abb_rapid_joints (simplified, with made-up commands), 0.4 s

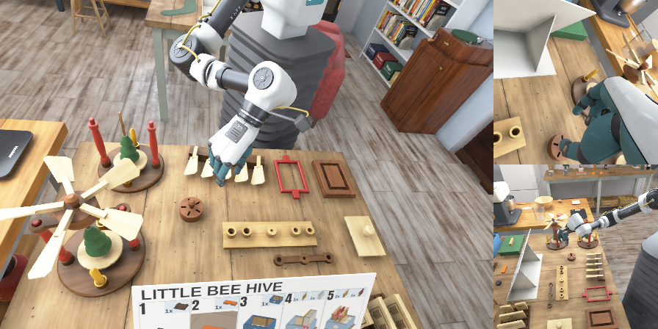R joints 3 50 109 14 -103 83, 384 -532 239, 0 0 -100, 21 -98 0, 23, tips 15 21 124, 15 73 125, 6 43 74, -10 40 66, -21 39 59. Torso joints 441. Base. Camera 664 -799 714, -45 50 -74, 60 78 17
MoveAbsJ [2.6,49.5,109.0,13.5,-103.2,83.1], v10, fine, tool0;
g_MoveTo 22.8;
Set_thumb [14.9,20.5,124.3];
Set_index [15.2,73.4,125.0];
Set_middle [6.1,43.3,74.3];
Set_ring [-9.8,40.1,65.6];
Set_little [-21.5,39.3,59.4];
Set_torso [440.6];
Set_base [0.0,0.0,0.0];

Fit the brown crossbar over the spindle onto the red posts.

MoveAbsJ [2.5,49.5,109.3,13.5,-103.3,83.2], v300, fine, tool0;
g_MoveTo 22.5;
Set_thumb [15.2,20.6,124.3];
Set_index [15.2,73.2,124.9];
Set_middle [6.0,43.4,74.6];
Set_ring [-9.9,40.1,65.8];
Set_little [-21.4,39.3,59.0];
Set_base [-3.1,-23.9,11.3];
